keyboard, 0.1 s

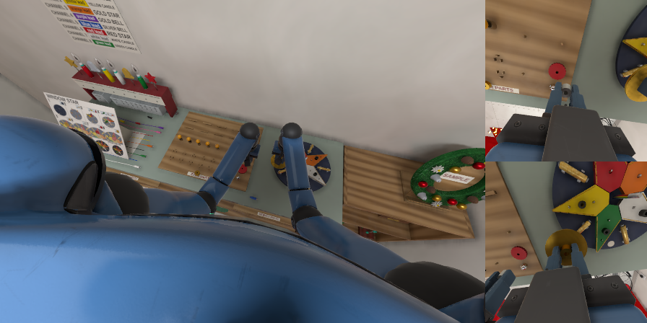R 183 748 390, 0 100 0, 96 0 -27, 23. L 26 750 393, 0 100 0, 96 0 -27, 19. Base. Camera 881, 0 89 45, 100 0 0

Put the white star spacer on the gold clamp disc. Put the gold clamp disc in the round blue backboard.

R> x23 L> x19 B 2 -25 0.0
